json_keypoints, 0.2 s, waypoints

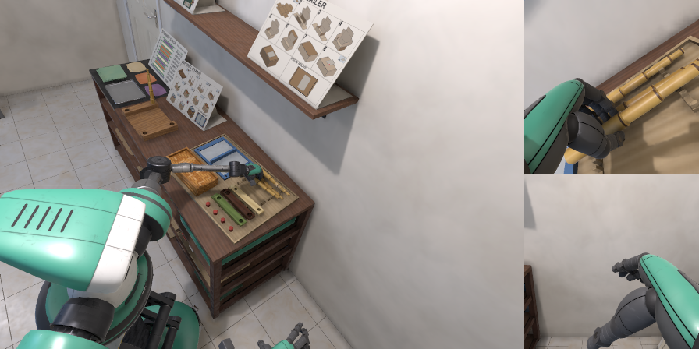R 531 -55 341, 10 64 -77, 84 36 41, 96, tips 15 -12 123, 21 106 124, 4 106 125, -13 107 122, -28 104 102. L 378 738 61, 15 19 -97, -61 -76 -24, 19, tips 16 -29 124, 21 -63 125, 4 -63 125, -13 -62 122, -27 -60 109. Base. Camera 407 -295 1191, 0 69 -72, 98 13 12
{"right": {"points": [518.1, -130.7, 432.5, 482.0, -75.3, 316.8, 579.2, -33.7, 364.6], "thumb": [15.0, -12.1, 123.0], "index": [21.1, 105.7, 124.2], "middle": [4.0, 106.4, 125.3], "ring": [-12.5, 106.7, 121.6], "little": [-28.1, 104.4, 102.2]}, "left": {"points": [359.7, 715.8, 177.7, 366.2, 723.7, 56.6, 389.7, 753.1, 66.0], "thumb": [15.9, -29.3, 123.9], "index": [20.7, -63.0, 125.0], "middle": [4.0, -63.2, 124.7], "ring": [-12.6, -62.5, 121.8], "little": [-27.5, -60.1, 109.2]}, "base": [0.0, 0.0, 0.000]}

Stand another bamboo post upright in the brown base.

{"right": {"points": [518.0, -131.2, 432.4, 481.9, -75.7, 316.7, 579.1, -34.2, 364.4], "thumb": [14.9, -12.0, 123.1], "index": [21.1, 105.6, 124.3], "middle": [3.9, 106.3, 125.3], "ring": [-12.6, 106.7, 121.6]}, "left": {"points": [361.7, 712.8, 230.1, 377.6, 722.8, 111.0, 392.1, 741.1, 116.8], "thumb": [16.7, -45.3, 118.8], "index": [20.3, -54.0, 122.3], "middle": [4.4, -59.3, 123.3], "ring": [-12.5, -60.3, 121.4], "little": [-27.5, -59.9, 109.2]}}
